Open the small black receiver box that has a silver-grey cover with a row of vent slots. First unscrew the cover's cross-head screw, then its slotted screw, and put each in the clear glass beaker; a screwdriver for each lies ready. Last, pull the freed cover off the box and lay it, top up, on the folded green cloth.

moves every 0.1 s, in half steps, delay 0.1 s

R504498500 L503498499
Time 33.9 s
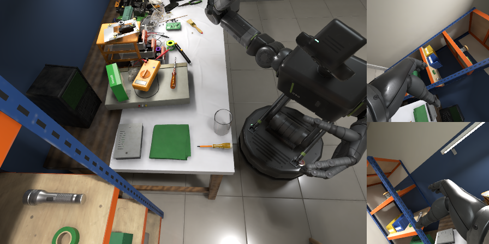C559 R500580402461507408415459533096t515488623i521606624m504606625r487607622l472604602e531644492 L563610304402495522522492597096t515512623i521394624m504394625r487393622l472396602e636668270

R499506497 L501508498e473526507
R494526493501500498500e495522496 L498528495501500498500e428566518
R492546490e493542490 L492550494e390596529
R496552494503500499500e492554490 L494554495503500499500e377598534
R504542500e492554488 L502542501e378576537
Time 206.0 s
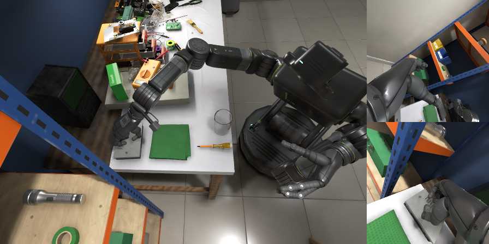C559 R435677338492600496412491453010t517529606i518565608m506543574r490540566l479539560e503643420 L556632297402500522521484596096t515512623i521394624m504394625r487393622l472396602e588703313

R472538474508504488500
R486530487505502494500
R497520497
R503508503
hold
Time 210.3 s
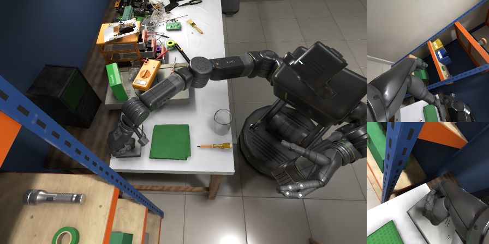C559 R430686333500600500411500454000t518535606i520551608m506544566r490542558l478541553e506650401 L556631297402500522521484596096t515512623i521394624m504394625r487393622l472396602e588703313

Rr500500501
Rt500503499i500496497 L502498501
Rt500504499m500500499l501500499
Ri501495497r500501499
R505496502
Rm500500499l500501499
R505496502i501495496
L504498500
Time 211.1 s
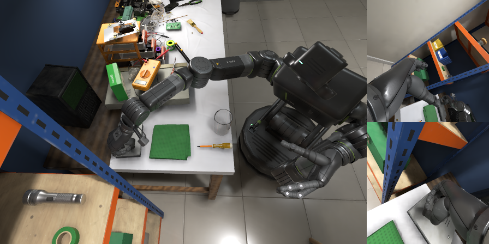C559 R430686333500600500411500454000t518536607i519551608m506544566r490542559l478541553e506650401 L556632297402500522521484596096t515512623i521394624m504394625r487393622l472396602e588703313

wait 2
R505502502
R505508502
R505510502
R504508502
R504504502
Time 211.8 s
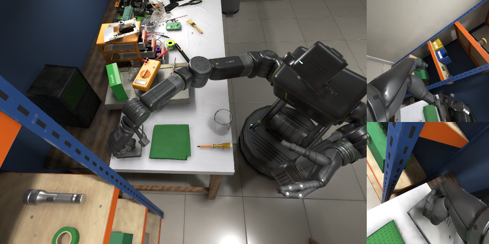C559 R430687333500600500411500454000t518536607i519551608m506544565r490542559l478541553e505651402 L556632297402500522521484596096t515512623i521394624m504394625r487393622l472396602e588703313

R504502502
hold
hold
Lt505497501i500497499m500499500
Lt534476501i501487494m500492499r500497499
Lt556446489i503478488m500478495r499488496l498496497
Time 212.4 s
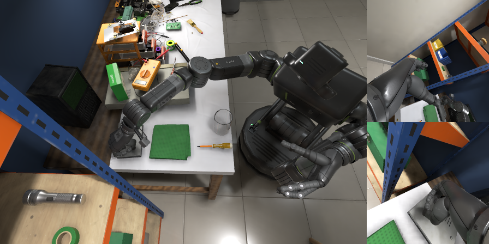C559 R430688333500600500411500454000t518536606i519551608m506544565r490542559l478541553e505651402 L556632297402500522521484596096t516511623i521394624m504394625r487393622l472396602e588703313

Lt552421468i505469477m500465486r497476488l494493495
Lt514414454i504475480m500469484r496473484l491487489
Lt485436462m500481487l491485486
Lt478465478i501494494m501490491r498490492l494489489
Lt488488492i501497496m501493493r499492492
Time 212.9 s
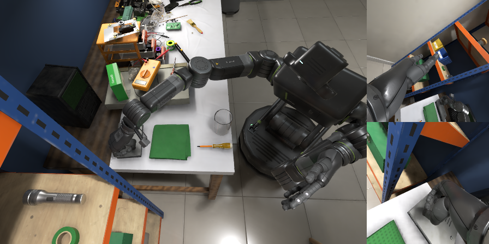C559 R430688333500600500411500454000t518536606i519551608m506544565r490542559l478541553e505651402 L556632297402500522521484596038t571410582i526360601m504354609r484363606l464385595e588703313

Lt493496498i501497496r499494493l498496496
L496500505495502498500l498495494
L484508510485508495500t498499501i500499499e522522481
L469516519473516492500e540534461
L457522527464524488500e556540444
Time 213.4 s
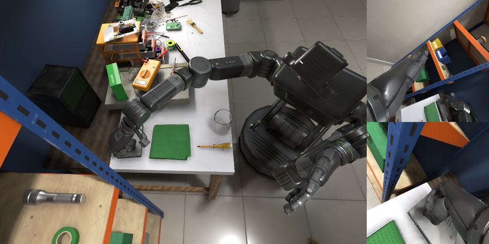C559 R430688333500600500411500454000t518536606i519551608m506544565r490542559l478541553e505651402 L554632298403503523523488597030t556396574i527356596m505347602r482356597l460379588e589704312

L449526534456528485500e564532437
L446528537454528486500e566520431
L445528539454528486500e565506431
L445528539454528486500e559490432
L445526539452530485500e554474434
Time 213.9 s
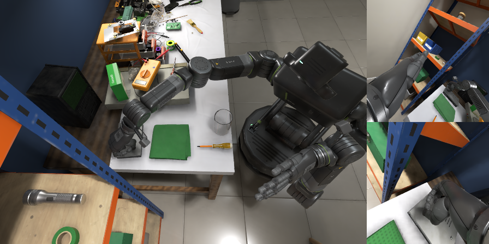C559 R430688333500600500411500454000t518536606i519551608m506544565r490542559l478541553e505651402 L542640307411525539543517588030t556396575i527356597m505347602r482355597l460379588e603710296

L445528539454528486500e548462438
L445526539454528486500e530456452
L444526541454528486500e508458473
L443526542452530485500
L441528543452530485500
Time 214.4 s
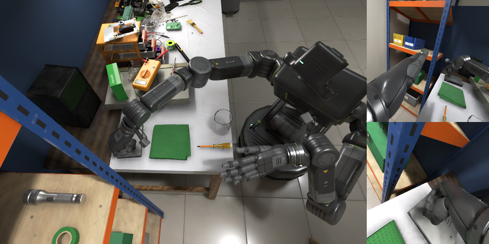C559 R430688333500600500411500454000t518536606i519551608m506544565r490542559l478541553e505651402 L528649317427553543566541563030t556396575i527356597m505347602r482355597l460379588e612700283

L437530546452530485500e477452498
L435534547452528485500e478440495
L435538547453526487500e477436496
L434542544459524488500e474440504
L433544540467520491500e468458516
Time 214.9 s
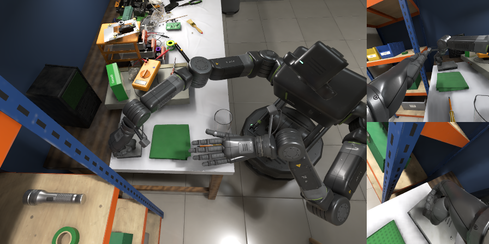C559 R430688333500600500411500454000t518536606i519551608m506544565r490542559l478541553e505651402 L513659327445577532583549526030t556396575i527356597m505347602r482355597l460379588e606687282

L432548537473518492500
L432554539475516493500
R504500502 L425562539476514494500
L421568539478512495500
L417572542478512495500e452488553
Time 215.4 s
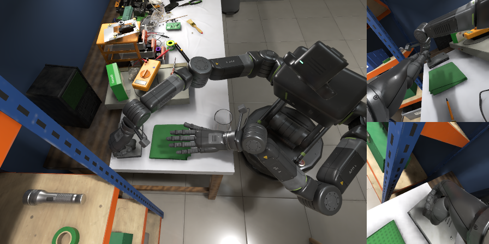C559 R430688333500600500411500454000t518536606i519551608m506544565r490542559l478541553e505651402 L496672336456587520589545501030t556396575i527356597m505347602r482355597l460379588e597681290

L420570541478512495500e456464548
L425564539480512495500e459446547
L429554531484510497500e459448556
L429542525489506499500e459456567
L433530518e457468575
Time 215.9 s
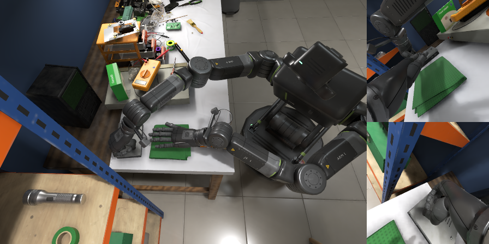C559 R430688333500600500411500454000t518536606i519551608m506544565r490542559l478541553e505651402 L477690345463592509591538484030t556396575i527356597m505347602r482355597l460379588e586672302

L436520515497500501500e463482582
L452516509e470494572
L475518506e482502545
L492516503e494506519
L502514501e497510507
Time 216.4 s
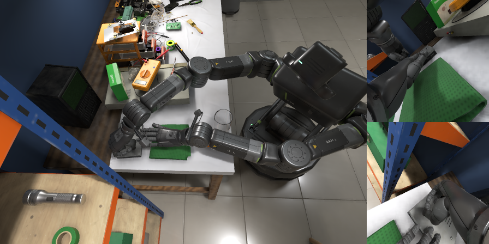C559 R430688333500600500411500454000t518536606i519551608m506544565r490542559l478541553e505651402 L463697348463593507591538482030t556396575i527356597m505347602r482355597l460379588e578667318

L502508501
hold
hold
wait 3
L506496501
L508496501
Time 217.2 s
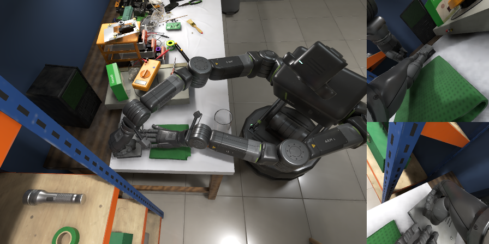C559 R430688333500600500411500454000t518536606i519551608m506544565r490542559l478541553e505651402 L462699348463593507591538482030t556396575i527356597m505347602r482355597l460379588e578668319

L508496501
L506496501
hold
hold
L504500500
L504502500
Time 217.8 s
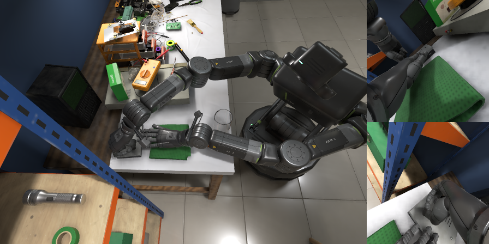C559 R430688333500600500411500454000t518536606i519551608m506544565r490542559l478541553e505651402 L463699349463593507591538482030t556396575i527356597m505347602r482355597l460379588e578668318

hold
L504500500
R504494502
R504486502t500503499i501497498
R505478502t500503499i500497499 Lm499500500
